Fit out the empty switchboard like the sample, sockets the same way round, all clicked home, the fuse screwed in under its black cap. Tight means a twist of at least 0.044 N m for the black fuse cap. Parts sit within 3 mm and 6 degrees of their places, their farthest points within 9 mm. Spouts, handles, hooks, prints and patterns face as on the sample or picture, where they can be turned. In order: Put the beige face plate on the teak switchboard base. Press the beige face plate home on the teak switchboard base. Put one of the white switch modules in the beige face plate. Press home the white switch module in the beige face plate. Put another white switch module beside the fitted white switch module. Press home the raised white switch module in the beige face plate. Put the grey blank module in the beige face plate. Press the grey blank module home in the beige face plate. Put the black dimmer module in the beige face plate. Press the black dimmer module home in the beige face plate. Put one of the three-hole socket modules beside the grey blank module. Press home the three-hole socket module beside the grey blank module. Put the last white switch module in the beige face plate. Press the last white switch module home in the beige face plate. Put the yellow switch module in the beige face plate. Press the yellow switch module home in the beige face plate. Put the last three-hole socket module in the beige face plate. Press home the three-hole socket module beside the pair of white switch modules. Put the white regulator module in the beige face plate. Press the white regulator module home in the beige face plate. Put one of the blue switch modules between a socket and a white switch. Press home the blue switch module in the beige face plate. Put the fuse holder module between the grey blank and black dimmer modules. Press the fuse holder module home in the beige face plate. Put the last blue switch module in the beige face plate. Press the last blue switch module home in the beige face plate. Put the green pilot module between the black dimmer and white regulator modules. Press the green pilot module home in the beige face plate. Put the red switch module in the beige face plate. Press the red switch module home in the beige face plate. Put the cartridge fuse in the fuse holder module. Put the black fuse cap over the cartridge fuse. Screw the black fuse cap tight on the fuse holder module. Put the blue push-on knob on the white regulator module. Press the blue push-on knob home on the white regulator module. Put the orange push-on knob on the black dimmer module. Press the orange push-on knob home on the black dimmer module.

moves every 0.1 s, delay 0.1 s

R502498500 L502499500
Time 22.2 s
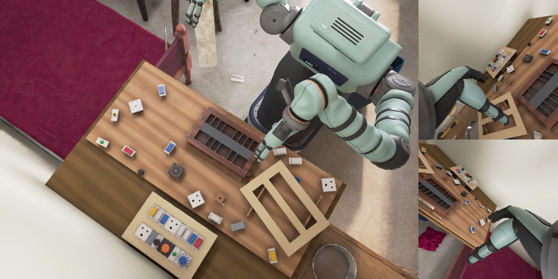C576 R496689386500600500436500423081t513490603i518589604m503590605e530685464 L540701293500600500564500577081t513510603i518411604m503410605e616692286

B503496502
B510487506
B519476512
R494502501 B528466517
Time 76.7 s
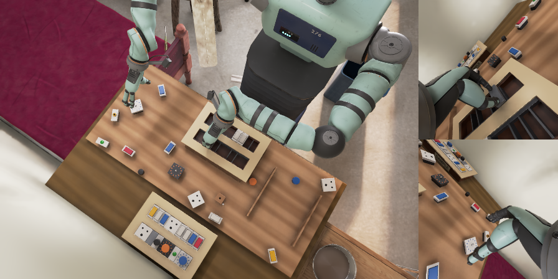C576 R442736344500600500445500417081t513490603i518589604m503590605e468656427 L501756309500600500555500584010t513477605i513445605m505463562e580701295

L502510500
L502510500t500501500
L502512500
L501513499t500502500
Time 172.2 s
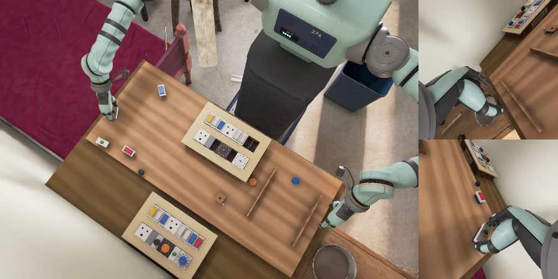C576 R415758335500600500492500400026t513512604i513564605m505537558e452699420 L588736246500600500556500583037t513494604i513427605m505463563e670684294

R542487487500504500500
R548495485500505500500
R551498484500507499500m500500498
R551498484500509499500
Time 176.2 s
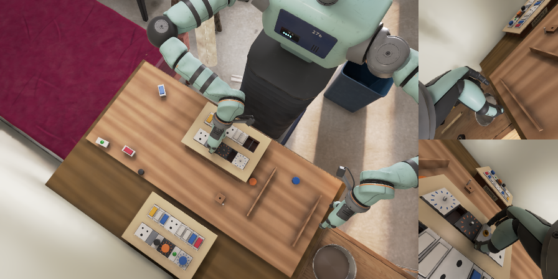C576 R505758305500600501444500417026t513512605i513564605m506538553e466697376 L588737246499600500556500583037t513494604i513427605m505463563e670684294

R499503502t501510499i501490499
Rt500503500i500497500
Rt500499500i500501500
Rt500499500i500501500
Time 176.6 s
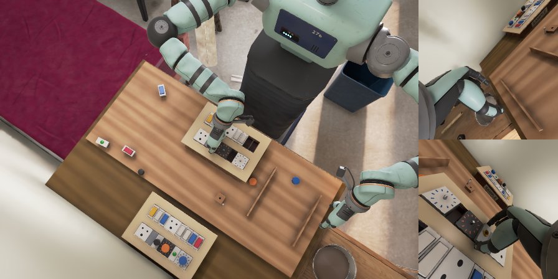C576 R505759305500600501444500417027t513512605i513565606m506538553e466698376 L588737246499600500556501583037t513494604i513427605m505463563e670684294

R500499501500499500500t500498500i500501500
Rt500498500i500502500
Rt500494500i500506500m500500501
Ri500507500m500499504
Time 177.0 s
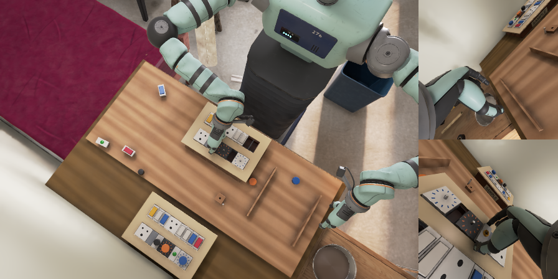C576 R505759305500600501445500416030t513509605i512567606m506538553e466698376 L588737246499600500556500583037t513494604i513427605m505463563e670684294

R500497502t500497500m500498506
R500492502m500499506
R500488502499500500500t500502500i500499500m500500506
R500490502t500508500i500493500
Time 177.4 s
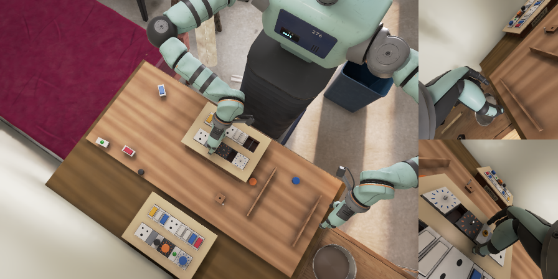C576 R505757305500600501445500416037t512505605i512573606m506536559e466697377 L588737246499600500556500583037t513494604i513427605m505463563e670684294

R500494502t500511500i500490500
Rt500510500i500490500
Rt500510500i500489500
R500499501t500508500i500493500
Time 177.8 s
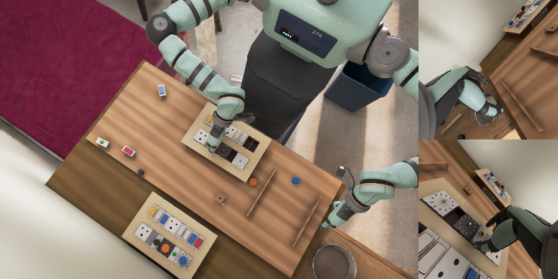C576 R505755306500600500445500416023t513514605i512564606m506537563e465696377 L588737246499600500556500583037t513494604i513427605m505463563e670684294

Rt500504500i500495500
Rt500501499i500496499
Rt500502500i500499500
hold
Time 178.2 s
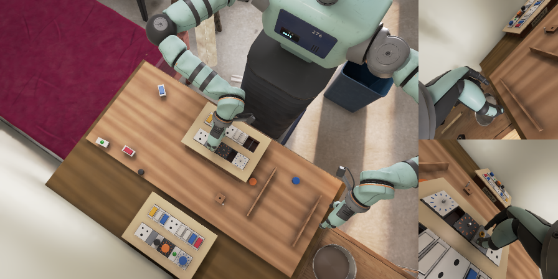C576 R505755306500600500445500416012t513522605i513556606m506537563e465696377 L588737246499600500556500583037t513494604i513427605m505463563e670684294

Rt500501500
R500500501
R500502501
R500504502
R500506502
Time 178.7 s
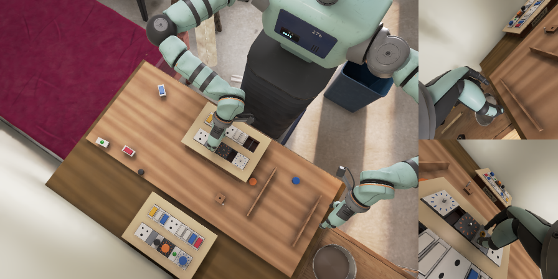C576 R505756305500600500445500416012t513522604i513556606m506537563e466696377 L588737246499600500556500583037t513494604i513427605m505463563e670684294

R499509502
R499512502i500499499
R499514502
R499513502
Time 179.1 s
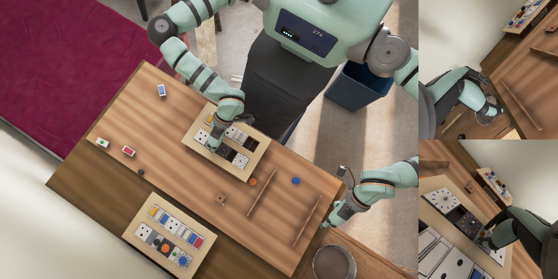C576 R505758305500600499445499416012t512522604i512557605m506537563e466698377 L588736246499600500556501583037t513494604i513427605m505463563e670684294

hold
R499513501t501505499i501494499m500500499
Rt501509498i502489498m500500497
Rt501512497i502488497
R499511502
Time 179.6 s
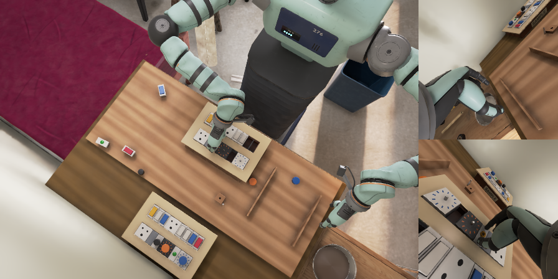C576 R505758305500600499445499416012t512522604i512557605m506537562e466699377 L588737246499600500556501583037t513494604i513427605m505463563e669684294

R498501502t501504499i501497499
R496490503500499500500t501491502i500512502m500500501
R491486510499496501500t500478502i499522502m500500502
R486489520499494501500i499520501
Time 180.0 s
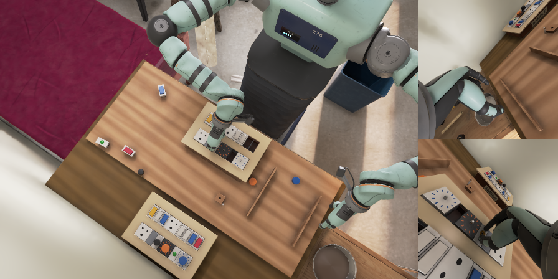C576 R505757306500600500446500416008t513525603i513554604m506537560e465698378 L588737245500600500556500583037t513494604i513427605m505463563e669684294

R478494529499491500500t500488500m500500502e481494536
R470497534500488500500e478493548
R466499537500485500500e480494557
R464499538500483500500
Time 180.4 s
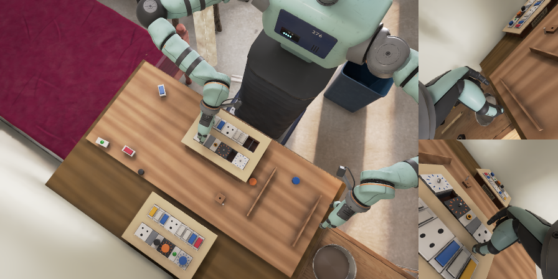C576 R495755317499600499457499410037t513506605i512573605m506537562e457694394 L588736246499600500556501583037t513494604i513427605m505463563e670684294

R464500539501482500500
R465500540501481500500
R465499540501481500500
R465499540501481500500
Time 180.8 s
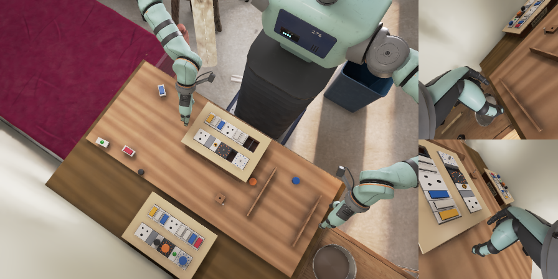C576 R480755334500600499484499401038t513505605i512574605m506537563e452689422 L588737246499600500556500583037t513494604i513427605m505463563e670684294

R465499540501482499500
R465501538500484500500
R469504533500486500500
R475508528500489500500
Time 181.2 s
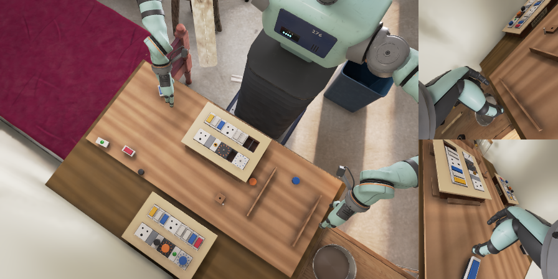C576 R464755351500600500510500400038t513505605i512574605m506537563e456682441 L588736246499600500556501583037t513494604i513427605m505463563e670684294

R482511520500492501500
R489512513501495501500
R496510506
R500506502500499500500
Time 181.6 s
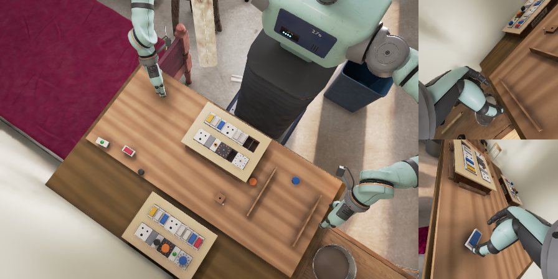C576 R455760360500600500522500402038t513505605i512574605m506537563e458682446 L588736246500600500556501583037t513494604i513427605m505463563e670684294

hold
hold
R501499501
hold
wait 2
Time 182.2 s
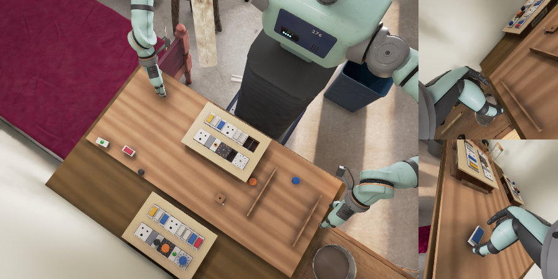C576 R455762361500600500523500403038t513505605i512574605m506537563e458683446 L588737246500600500556500583037t513494604i513427605m505463563e670684294

R501499500
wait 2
R502502500
R502506500
R501509501
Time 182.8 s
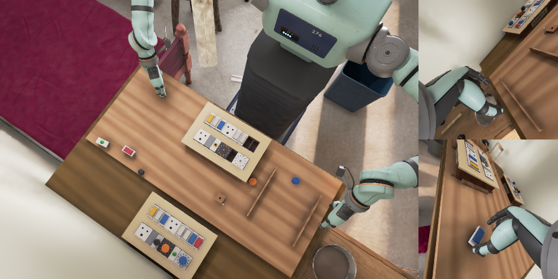C576 R455763360500600500523500403038t513505605i512574605m506537563e458683445 L588736246500600500556501583037t513494604i513427605m505463563e670684294

R501509501t500502500i500497500
R501506501t500504500i500495500
R500504501i500495500
R500502501t500503500i500495500
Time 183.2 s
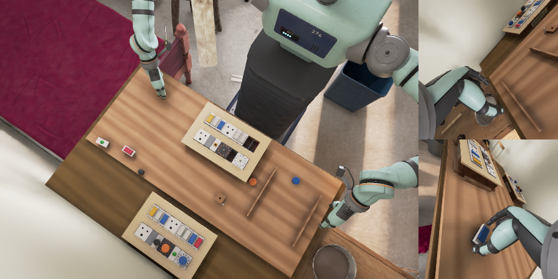C576 R455767360500600500523500403034t513507605i512570605m506537563e457685444 L588737246500600500556500583037t513494604i513427605m505463563e670684294

R501500500t500503500i500495500
R501499500t499503500i500495500
Rt499504500i500495500
Rt500500499i500499500
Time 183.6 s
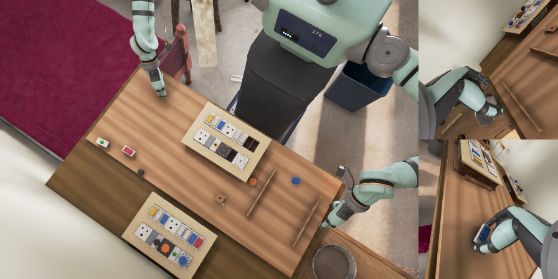C576 R455768360500600500523500403028t513510605i512565605m506537563e457685444 L588737246500600500556500583037t513494604i513427605m505463563e670684294

Rt501505499i501495499m500500499
Rt501510499i501490498m500500497
R501497501t501513499i501488498
R501492501m500500497
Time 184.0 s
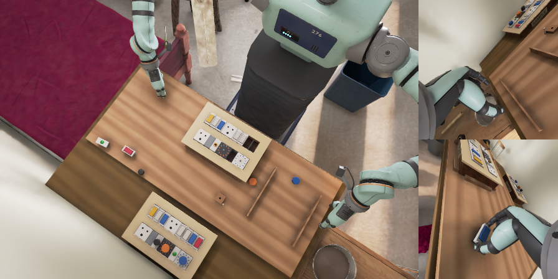C576 R455768360500600500523500403027t513511604i513563605m506537561e457685444 L588737246500600500556500583037t513494604i513427605m505463563e670684294

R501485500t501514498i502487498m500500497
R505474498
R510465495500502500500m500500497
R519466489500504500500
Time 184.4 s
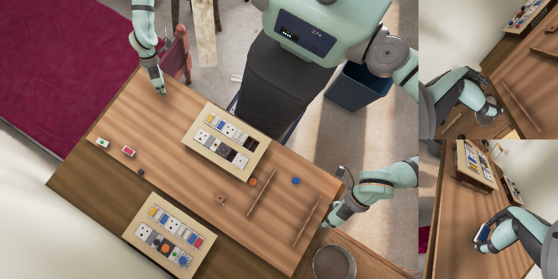C576 R457759359500600500522500402026t513512604i513564605m506537558e458683446 L588737246500600500556500583037t513494604i513427605m505463563e670684294

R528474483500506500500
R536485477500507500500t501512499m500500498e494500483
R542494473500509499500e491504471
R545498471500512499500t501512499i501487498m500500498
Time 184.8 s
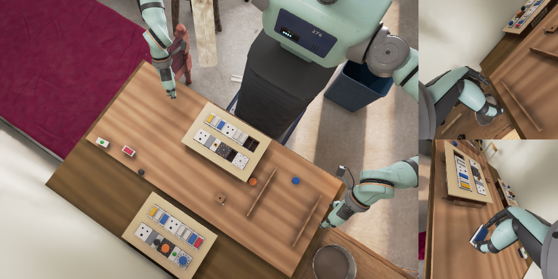C576 R470750351499600500513500401016t513518604i514556604m506537555e457680443 L588736246500600500556501583037t513494604i513427605m505463563e670684294

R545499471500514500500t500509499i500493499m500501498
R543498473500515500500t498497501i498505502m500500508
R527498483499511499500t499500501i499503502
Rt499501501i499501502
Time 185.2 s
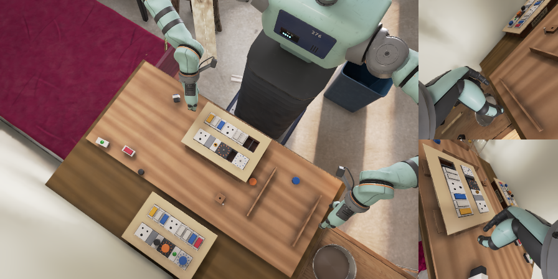C576 R488750338499600501493501400008t513524604i513552604m506536558e453685425 L588737246500600500556500583037t513494604i513427605m505463563e670684294

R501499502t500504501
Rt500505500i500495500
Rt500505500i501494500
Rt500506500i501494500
